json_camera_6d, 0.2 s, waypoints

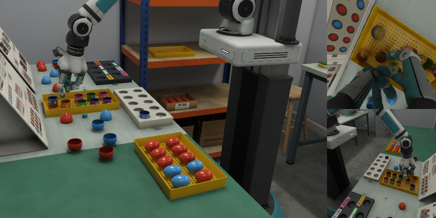R -353 -63 1277, -27 89 37, 96 25 10, 20, tips 0 29 98, 29 -9 147, 5 -12 115, -6 -11 115, -29 -9 146. Camera 527, 5 -92 -39
{"arm": {"position": [-0.353, -0.063, 1.277], "rotation": [0.004, -0.385, 0.923, 0.964, 0.246, 0.099], "gripper": 0.020, "thumb": [0.000, 0.029, 0.098], "index": [0.029, -0.009, 0.147], "middle": [0.005, -0.012, 0.115], "ring": [-0.006, -0.011, 0.115], "little": [-0.029, -0.009, 0.146]}}

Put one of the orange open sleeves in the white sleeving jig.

{"arm": {"position": [-0.356, -0.063, 1.278], "rotation": [-0.021, -0.387, 0.922, 0.961, 0.248, 0.126], "gripper": 0.022, "thumb": [0.000, 0.028, 0.100], "index": [0.030, -0.009, 0.147], "middle": [-0.008, -0.013, 0.102], "ring": [0.008, -0.013, 0.103], "little": [-0.029, -0.009, 0.147]}}
